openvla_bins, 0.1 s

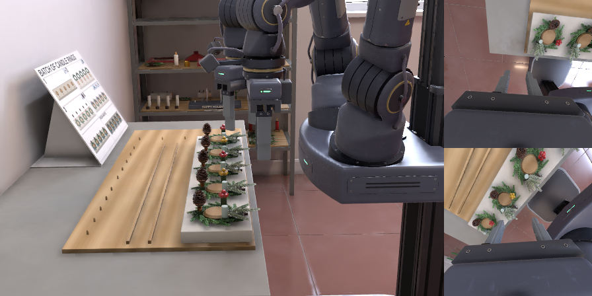R 41 -56 1132, 2 96 29, 71 -22 67, 60. L 68 1 899, 2 96 29, 0 -29 96, 34. Base. Camera 459, -2 -96 -29

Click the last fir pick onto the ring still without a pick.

done
